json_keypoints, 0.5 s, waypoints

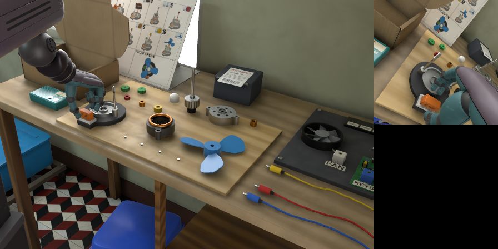R 421 24 55, 2 -3 -100, 90 -43 3, 40, tips 15 19 124, 23 74 125, 6 74 125, -10 41 65, -22 39 57. Base. Camera -455 -411 583, 84 16 -51, 20 -98 3
{"arm": {"points": [418.5, 27.9, 174.5, 394.3, 37.3, 53.6, 448.3, 11.3, 55.6], "thumb": [14.9, 19.4, 124.1], "index": [23.3, 74.3, 125.4], "middle": [5.7, 74.2, 125.2], "ring": [-9.5, 40.6, 65.0], "little": [-21.8, 39.4, 56.9]}, "base": [0.0, 0.0, 0.000]}

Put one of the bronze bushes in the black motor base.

{"arm": {"points": [446.8, 5.1, 250.5, 422.6, 13.5, 129.6, 477.1, -10.3, 131.6], "thumb": [15.0, 19.1, 124.1], "index": [23.1, 74.7, 125.9], "middle": [5.8, 74.0, 125.1], "ring": [-9.5, 40.6, 65.8], "little": [-21.7, 39.3, 58.6]}, "base": [0.1, 0.1, 0.000]}
